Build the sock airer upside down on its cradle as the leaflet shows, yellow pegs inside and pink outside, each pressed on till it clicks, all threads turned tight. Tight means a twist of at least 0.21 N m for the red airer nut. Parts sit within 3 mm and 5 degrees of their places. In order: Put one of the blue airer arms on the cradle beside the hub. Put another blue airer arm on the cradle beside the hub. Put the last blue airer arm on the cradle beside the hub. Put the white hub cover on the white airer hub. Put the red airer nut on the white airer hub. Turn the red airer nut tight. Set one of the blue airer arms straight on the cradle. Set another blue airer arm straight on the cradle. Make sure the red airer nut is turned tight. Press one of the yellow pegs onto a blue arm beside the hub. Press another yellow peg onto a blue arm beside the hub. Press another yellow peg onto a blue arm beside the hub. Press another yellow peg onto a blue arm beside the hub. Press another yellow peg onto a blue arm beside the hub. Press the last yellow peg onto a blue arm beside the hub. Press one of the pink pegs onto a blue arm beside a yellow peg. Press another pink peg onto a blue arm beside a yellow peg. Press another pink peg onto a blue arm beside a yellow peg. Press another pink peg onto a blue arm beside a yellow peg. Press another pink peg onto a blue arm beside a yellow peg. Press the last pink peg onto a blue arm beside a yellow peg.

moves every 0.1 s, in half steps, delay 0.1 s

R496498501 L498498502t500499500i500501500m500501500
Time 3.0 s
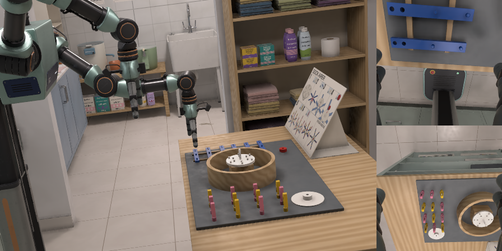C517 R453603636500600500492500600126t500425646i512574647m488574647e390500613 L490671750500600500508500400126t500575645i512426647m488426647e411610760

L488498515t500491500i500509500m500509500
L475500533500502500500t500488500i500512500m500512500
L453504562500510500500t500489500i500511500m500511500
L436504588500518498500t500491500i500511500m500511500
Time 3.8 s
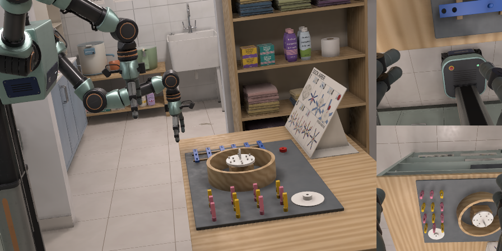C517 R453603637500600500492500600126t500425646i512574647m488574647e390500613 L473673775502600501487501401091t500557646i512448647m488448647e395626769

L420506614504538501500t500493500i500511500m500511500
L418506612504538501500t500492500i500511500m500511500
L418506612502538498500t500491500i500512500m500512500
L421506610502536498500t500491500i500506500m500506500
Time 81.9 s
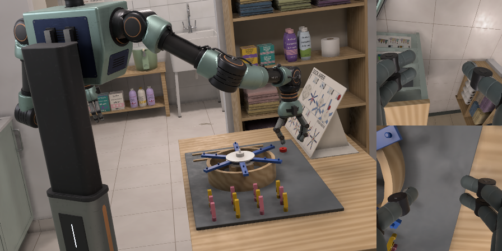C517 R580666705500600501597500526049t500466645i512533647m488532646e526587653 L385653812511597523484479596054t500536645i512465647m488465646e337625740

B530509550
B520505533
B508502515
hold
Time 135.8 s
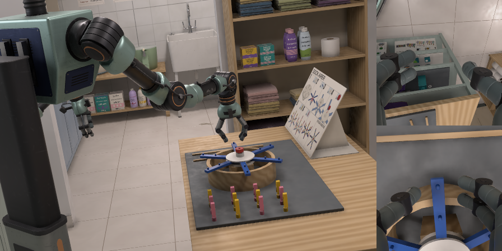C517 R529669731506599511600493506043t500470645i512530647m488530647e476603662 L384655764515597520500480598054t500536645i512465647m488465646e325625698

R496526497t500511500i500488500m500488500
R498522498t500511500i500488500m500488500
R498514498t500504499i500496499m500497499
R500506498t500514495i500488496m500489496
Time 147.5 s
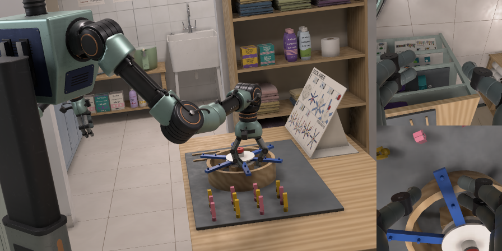C517 R537667660494600498405495532043t500470645i512530647m488530647e488608601 L385655764515597520500480598054t500536645i512465647m488465646e325625698

R515488512493604493500
R515492512493606493500
R515494510495606493500
R517494510495606493500
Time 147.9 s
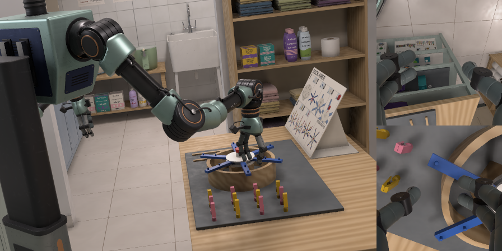C517 R541665663497600496451502587043t500469645i512530647m488530647e488608605 L385655764515597520500480598054t500536645i512465647m488465646e325625698

R517494512495608491500
R516494514495608489500
R517496512497608490500
R517496512497608490500
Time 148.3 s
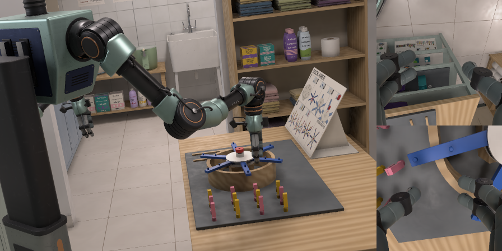C517 R545664665499600494524506597043t500469645i512530647m488530647e489609611 L385655764515597520500480598054t500536645i512465647m488465646e325625698

R515498512499606490500
R515498512499604490500
R517498512500606488500
R517498512500608488500
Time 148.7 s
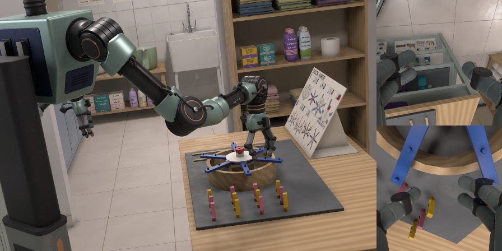C517 R548664668501600493584503555043t500469645i512530647m488530647e490609616 L385655764515597520500480598054t500536645i512465647m488465646e325625698

R516498514502608486500
R517498512502604486500
R517498512502606486500
R515500512504604486500
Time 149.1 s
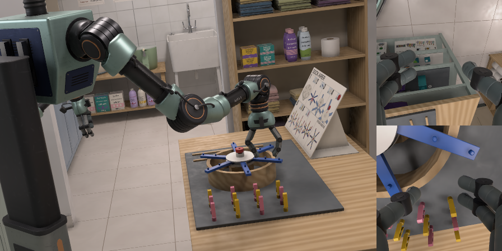C517 R552664671504599491598494482043t500469645i512530647m488530647e491608621 L385655764515597520500480598054t500536645i512465647m488465646e325625698

R517500512504606486500
R517500510504606484500
R515500512504604484500
R515500512506604485500
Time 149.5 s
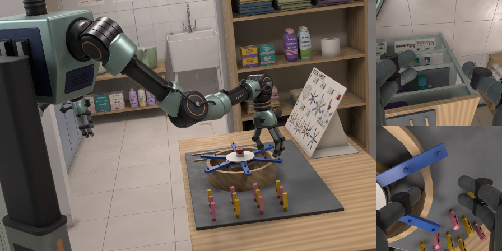C517 R556665673507599489560487421043t500469645i512530647m488530647e492607627 L385655764515597520500480598054t500536645i512465647m488465646e325625698

R517500512506606483500
R517502512506604483500
R516504514506598485500
R518504515506582487500
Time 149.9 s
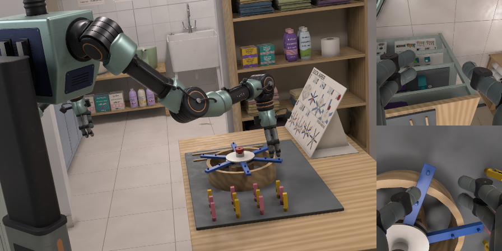C517 R560666676509599487497488401043t500469645i512530647m488530647e492605632 L385655764515597520500480598054t500536645i512465647m488465646e325625698

R517512512506560489500
R513518508503534492500
R505512505503514496500
R502502500500504498500
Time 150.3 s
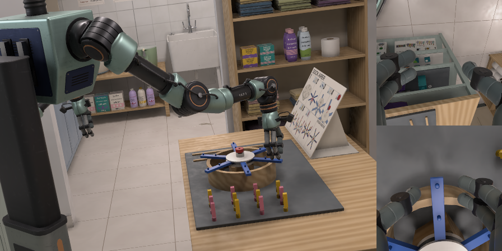C517 R564669678510599486454493412043t500469645i512530647m488530647e494602638 L385655764515597520500480598054t500536645i512465647m488465646e325625698

R498498498
hold
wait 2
R496508499t500508500i500492500m500491500
R496520501t500511500i500488500m500488500
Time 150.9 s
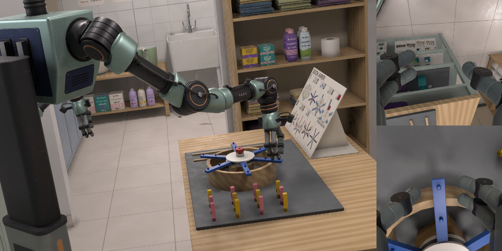C517 R564669679511598486453493412043t500469645i512530647m488530647e494601639 L385655764515597520500480598054t500536645i512465647m488465646e325625698

R496524501t500511500i500488500m500488500
R498522500t500511500i500488500m500488500
R496514499t500504499i500497499m500496499
R498506500t500513495i500489496m500489496
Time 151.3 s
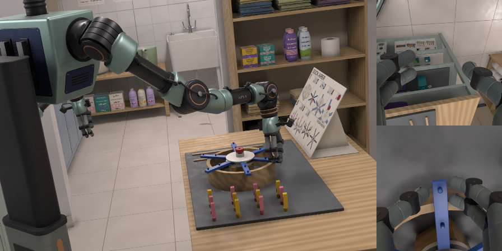C517 R564674679511598486453493412019t500481645i512518647m488518647e494601641 L385655764515597520500480598054t500536645i512465647m488465646e325625698

Rt500522489i500483492m500482492
Rt500527485i500478490m500477489
Rt500527485i500478490m500477489
Ri500476489m500475488
Rt500527485
hold
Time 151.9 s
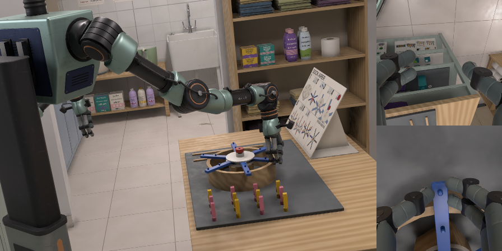C517 R564675679511598486453493412011t500486643i512515645m488515646e494601641 L385655764515597520500480598054t500536645i512465647m488465646e325625698

R498498500502498500500
R498498502500494500500
R499498504500494500500
R499498504500494500500
hold
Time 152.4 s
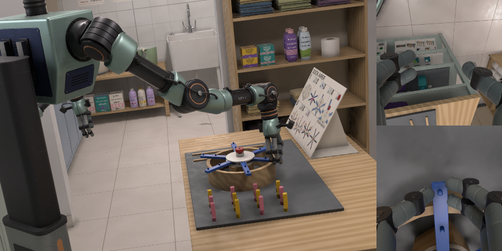C517 R564675679511598487456493411011t500486644i512515645m488515646e494600642 L385655764515597520500480598054t500536645i512465647m488465646e325625698

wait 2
R498496498t500514493i500488495m500487495
Rt500501500i500499500m500499500
R498496498t500499500i500501500m500501500
Rt500498500i500503500m500503500
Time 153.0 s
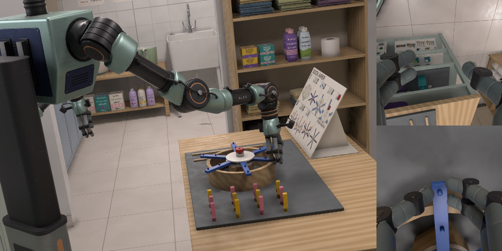C517 R564675680511599487457493410013t500485644i512515646m488515646e494600642 L385655764515597520500480598054t500536645i512465647m488465646e325625698

Rt500497500i500503500m500503500
R498494498t500491500i500508500m500509500
R498478498t500489501i500510500m500510500
R498456498
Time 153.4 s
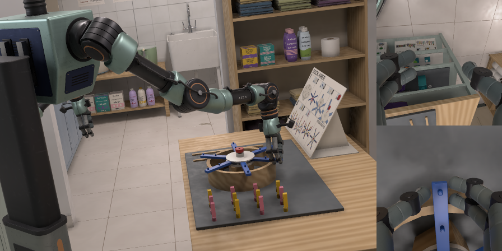C517 R564674680511599487457493410025t500479644i512521646m488521646e494600642 L385655764515597520500480598054t500536645i512465647m488465646e325625698

R498426498t500495501
R496406497t500497501i500502501
R498402498
R496416499
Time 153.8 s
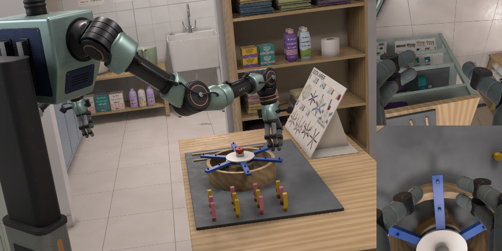C517 R564659679512598487457493410039t500472645i512528646m488527646e495601638 L385655764515597520500480598054t500536645i512465647m488465646e325625698

R498436502
R498456500
R498478500
hold
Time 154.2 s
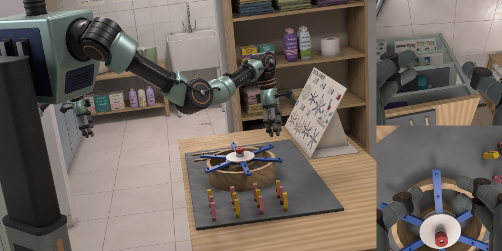C517 R564648680511599487457493410039t500471646i512528647m488528646e496600636 L385655764515597520500480598054t500536645i512465647m488465646e325625698

hold
hold
B504499500
B515496500
B528493501
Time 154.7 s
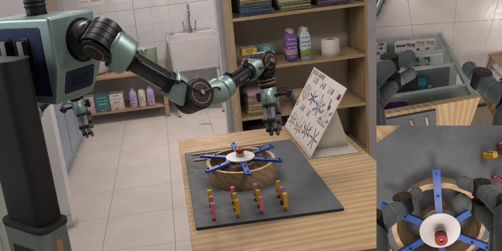C517 R564647680511599487457493410039t500471646i512528647m488528646e497599637 L385655764515597520500480598054t500536645i512465647m488465646e325625698

B536491501
R509506507 B533492501
B521495500
hold
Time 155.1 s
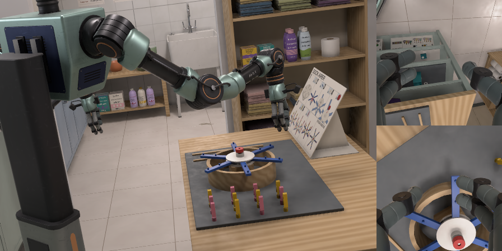C517 R574648689511599487457493410039t500471646i512528647m488528646e507599646 L395655773515597520499480598054t500536645i512465647m488465646e335625706

hold
hold
hold
hold
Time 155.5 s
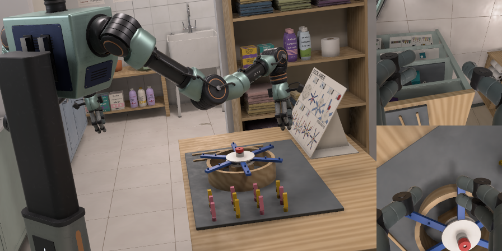C517 R574646689511599487457493410039t500471646i512528647m488528646e508600645 L395654773515597520499480598054t500536645i512465647m488465646e335625707

hold
hold
hold
hold
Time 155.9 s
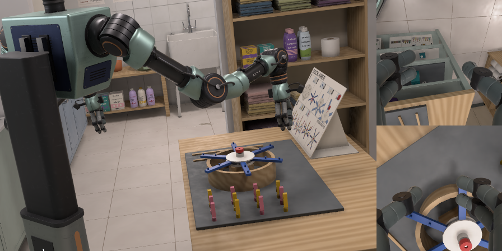C517 R576648690511599487457493410039t500471646i512528647m488528646e508599647 L396655774515597520499480598054t500536645i512465647m488465646e336625707

hold
R484502516500490502500t500498500i500502500m500502501 L496498497
R476512541499476504500
R465520566499450508500m500502500
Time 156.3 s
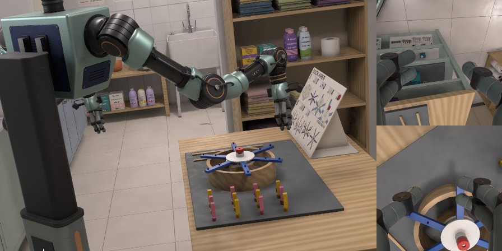C517 R574647690511599487459493409040t500471646i512528647m488528646e508600647 L395655773515597520499480598054t500536645i512465647m488465646e336625707

R458524573499426510500
R451532576501412510500
R452542570503410508500
R463556554503416506500
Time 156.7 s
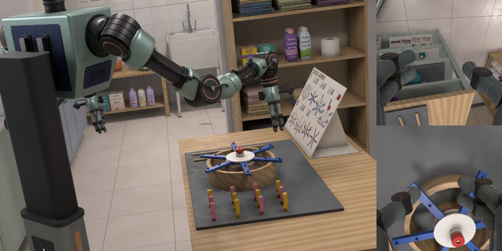C517 R567653705509599491505491401043t500469646i512530647m488530646e503601656 L396655774515597520499480598054t500536645i512465647m488465646e336625707

R475564535501428506500
R488558517500456502500
R495542505502480500500
R498522498502494500500
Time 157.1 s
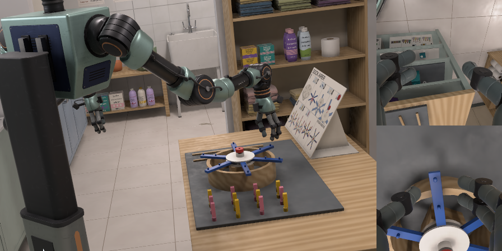C517 R561665714508600496551493414043t500469646i512530647m488530646e499601661 L396655774515597520499480598054t500536645i512465647m488465646e336625707

R499506496
hold
hold
R498508502t500505500i500495500m500496500
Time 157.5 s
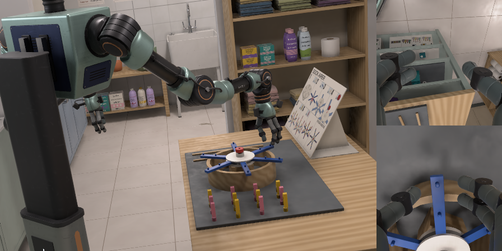C517 R561668714508600497554493416043t500469646i512530647m488530646e499602661 L396655774515597520499480598054t500536645i512465647m488465646e336625707

R497522504t500512500i500487500m500488500
R498526502t500512500
R498522500t500513500i500487500m500488500
R498514498t500506500i500494500m500495500
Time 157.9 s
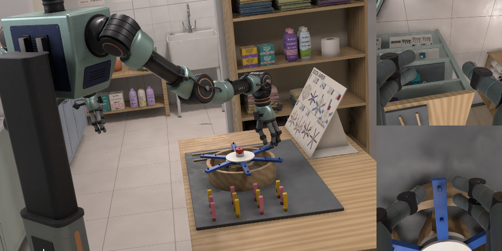C517 R561672714508600497553493416025t500478646i512521647m488522647e499601662 L396655774515597520499480598054t500536645i512465647m488465646e336625707

Rt500505500i500494500m500495500
R496502497t500502499i500497499m500499500
Rt500510496i500491497m500493498
Rt500517492i500486494m500488495
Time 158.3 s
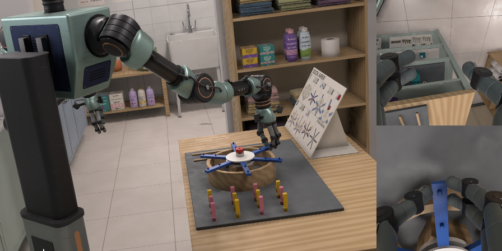C517 R561674714508600497553493416015t500484646i512516648m488516647e499600663 L396655774515597520499480598054t500536645i512465647m488465646e336625707

Rt500519491i500484493m500485494
Ri500484493
R496498499500498500500t500519491i500483493
R496498501500496500500t500520491m500485494
R496498503500494500500
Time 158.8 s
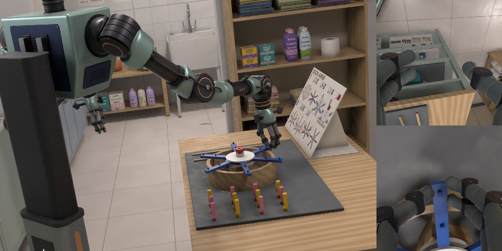C517 R561674714508600497553493416012t500486645i512515647m488515646e499600663 L396655774515597520499480598054t500536645i512465647m488465646e336625707

R494498503500494500500
hold
R498498500500498500500
hold
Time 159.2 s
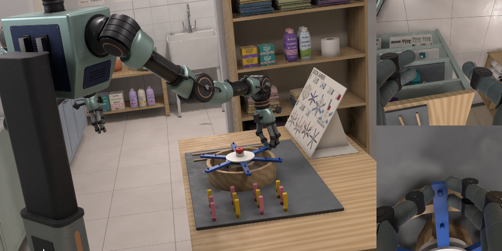C517 R561674715508600497556493418012t500486645i512515647m488515646e499600663 L396655774515597520499480598054t500536645i512465647m488465646e336625707

hold
Rt500514494i500487495m500489496
R498498498t500505498i500495499m500496499
Rt500499500i500501500m500501500
Rt500498500i500502500m500502500
R498496498t500497500i500503500m500503500
R498492498t500496500i500504500m500504500
